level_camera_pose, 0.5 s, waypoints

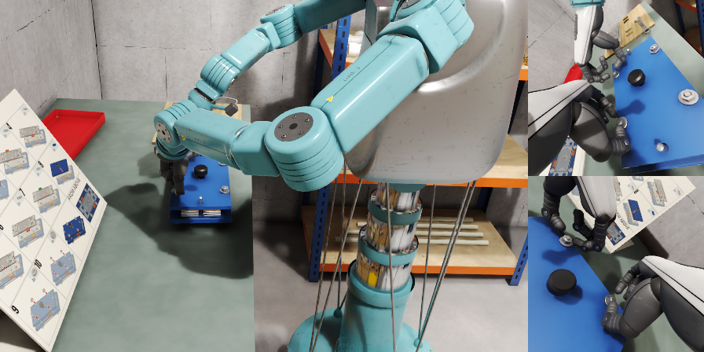R -170 573 1081, 1 100 0, -93 1 -36, 8, tips 18 30 106, 18 63 108, 6 44 74. L -160 572 953, 0 100 -1, 41 -1 -91, 8, tips 17 -31 107, 18 -64 108, 7 -44 74. Base. Camera 635, 2 49 87, 100 -5 0
R458643520501600500407501464008t500500500i500500500m500500500 L460643488500600499541499409008t500500500i500500500m500500500 B500500500

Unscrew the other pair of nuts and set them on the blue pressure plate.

R458644520500600500413500550008m500500499 L460644489500600500455500411008i499500500m500500499
